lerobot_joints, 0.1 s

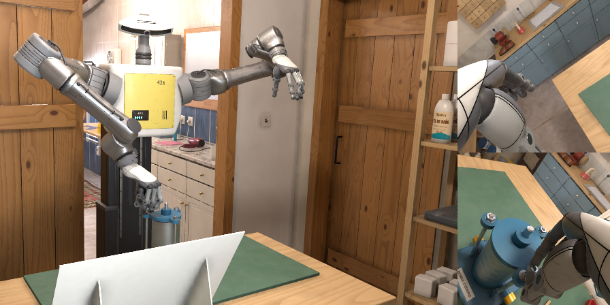R joints 93 63 -117 118 -144 30 -101, 533 -197 193, 0 0 -100, 86 51 0, 1, tips 18 39 122, 19 63 123, 7 48 68, -11 47 60. L joints 69 97 -40 136 86 -79 62, 522 340 553, 0 0 -100, -100 0 0, 104, tips 9 10 133, 25 -112 135, 7 -113 135, -11 -113 131. Torso joints 933. Base. Camera 1878 -830 626, -81 56 -16, 56 83 4
{"right_j1.pos": 93.0, "right_j2.pos": 63.4, "right_j3.pos": -117.3, "right_j4.pos": 117.9, "right_j5.pos": -144.1, "right_j6.pos": 30.0, "right_j7.pos": -101.0, "right_grip.pos": 1, "right_thumb_x.pos": 17.8, "right_thumb_y.pos": 38.9, "right_thumb_z.pos": 121.5, "right_index_x.pos": 18.7, "right_index_y.pos": 63.3, "right_index_z.pos": 123.3, "right_middle_x.pos": 7.2, "right_middle_y.pos": 48.5, "right_middle_z.pos": 68.0, "right_ring_x.pos": -10.6, "right_ring_y.pos": 46.7, "right_ring_z.pos": 60.4, "left_j1.pos": 69.2, "left_j2.pos": 97.4, "left_j3.pos": -40.5, "left_j4.pos": 136.2, "left_j5.pos": 86.0, "left_j6.pos": -79.1, "left_j7.pos": 61.7, "left_grip.pos": 100, "left_thumb_x.pos": 8.8, "left_thumb_y.pos": 9.9, "left_thumb_z.pos": 133.1, "left_index_x.pos": 24.9, "left_index_y.pos": -112.5, "left_index_z.pos": 134.8, "left_middle_x.pos": 6.5, "left_middle_y.pos": -112.5, "left_middle_z.pos": 135.3, "left_ring_x.pos": -11.4, "left_ring_y.pos": -113.2, "left_ring_z.pos": 131.3, "t1.pos": 932.7, "forward.pos": 0.0, "left.pos": 0.0, "turn_left.pos": 0.0}

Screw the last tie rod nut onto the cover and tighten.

{"right_j1.pos": 92.0, "right_j2.pos": 63.3, "right_j3.pos": -116.7, "right_j4.pos": 117.8, "right_j5.pos": -145.0, "right_j6.pos": 30.4, "right_j7.pos": -100.6, "right_grip.pos": 0, "right_thumb_x.pos": 17.8, "right_thumb_y.pos": 45.9, "right_thumb_z.pos": 119.1, "right_index_x.pos": 19.8, "right_index_y.pos": 57.0, "right_index_z.pos": 120.3, "right_middle_x.pos": 7.2, "right_middle_y.pos": 47.7, "right_middle_z.pos": 68.5, "right_ring_x.pos": -10.6, "right_ring_y.pos": 46.7, "right_ring_z.pos": 60.4, "left_j1.pos": 69.2, "left_j2.pos": 97.4, "left_j3.pos": -40.5, "left_j4.pos": 136.2, "left_j5.pos": 86.0, "left_j6.pos": -79.0, "left_j7.pos": 61.7, "left_grip.pos": 100, "left_thumb_x.pos": 8.8, "left_thumb_y.pos": 9.9, "left_thumb_z.pos": 133.1, "left_index_x.pos": 24.9, "left_index_y.pos": -112.5, "left_index_z.pos": 134.8, "left_middle_x.pos": 6.5, "left_middle_y.pos": -112.5, "left_middle_z.pos": 135.3, "left_ring_x.pos": -11.4, "left_ring_y.pos": -113.2, "left_ring_z.pos": 131.3, "t1.pos": 932.7, "forward.pos": 0.0, "left.pos": 0.0, "turn_left.pos": 0.0}
